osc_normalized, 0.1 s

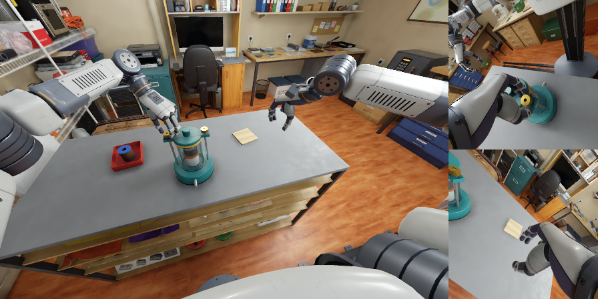R 526 -340 243, 0 1 -100, 99 17 0, 51, tips 15 14 125, 24 79 125, 6 80 125, -10 40 66, -21 40 59. L 590 68 231, 0 1 -100, 65 76 1, 33, tips 15 -23 124, 24 -71 125, 6 -71 125, -10 -40 61, -22 -40 55. Base. Camera 129 -22 568, 68 -18 -71, -26 -97 0

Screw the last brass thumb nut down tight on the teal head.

[0.000, 0.000, 0.000, 0.000, 0.000, 0.000, -0.05, 0.000, 0.000, 0.000, 0.000, 0.000, 0.000, 0.000, 0.000, 0.000, 0.000, 0.000, 0.000, 0.000, 0.000, 0.000, -0.001, 0.003, 0.005, -0.007, 0.004, 0.313, 0.31, 0.000, 0.000, 0.000, 0.000, 0.000, 0.000, 0.000, 0.000, 0.000, 0.001, 0.001, 0.006, -0.006, -0.005, 0.000, 0.000, 0.000, 0.000]
